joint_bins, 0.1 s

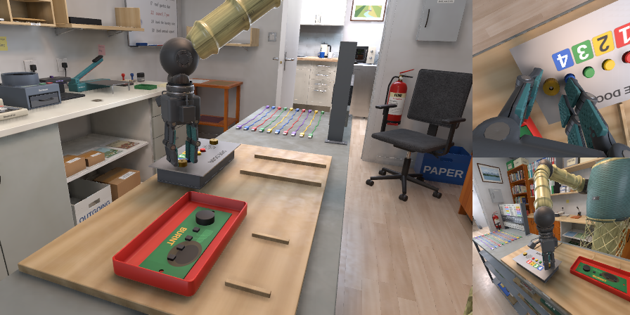R joints 103 -1 47 74 119 55 81, 806 153 92, 0 0 -100, -34 -94 0, 38. Torso joints 742. Camera 235 671 367, 57 -74 -34, -78 -62 3

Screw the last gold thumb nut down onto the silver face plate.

125 130 133 128 122 132 89 86 128
